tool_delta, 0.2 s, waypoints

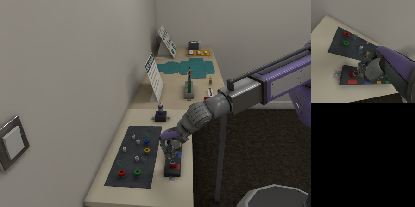R 19 597 722, 0 100 0, -85 0 53, 5, tips 15 37 121, 24 57 122, 7 58 123, -8 29 64, -17 31 56. Base. Camera 671, -3 46 89, 100 6 0

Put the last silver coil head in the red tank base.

R498490500501500500495t502513495i498492498m499493497r500500499l501500501 B500500500
